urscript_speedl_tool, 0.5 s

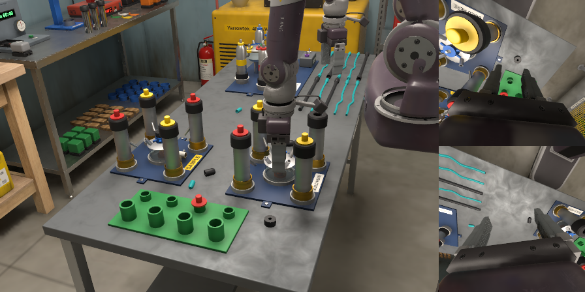R 323 450 1296, 0 100 0, 13 0 -99, 92. L 107 517 848, 1 100 0, -17 0 -99, 43. Base. Camera 681, -3 48 87, 100 6 0

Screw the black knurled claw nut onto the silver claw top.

speedl(in_tool([-0.001, 0.000, 0.000, 0.00, 0.00, 0.00]), a=5) # right
rq_move(6) # right
speedl(in_tool([-0.036, 0.049, 0.178, 0.00, 0.00, -0.28]), a=5) # left
rq_move(127) # left
set_base([0.000, 0.000, 0.000])
